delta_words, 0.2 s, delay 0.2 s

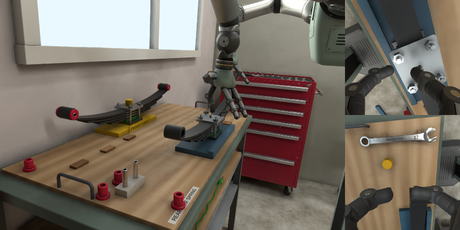R 281 154 1264, 1 100 0, 91 0 -42, 23, tips 0 -21 128, 23 98 133, 0 20 131, -23 102 129. L 169 207 868, -5 100 4, -63 -6 78, 23, tips 0 21 144, 23 -101 130, 0 -20 146, -23 -101 131. Base. Camera 343, 1 26 97, 100 -5 0

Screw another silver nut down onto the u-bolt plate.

R away 1t500499500i500504496m500500500r500500500 L right 14 up 1 away 31 tipaway 1 ccw 48 tipright 1 open 1t500500500i500499500m500500500r500498499 B500500500
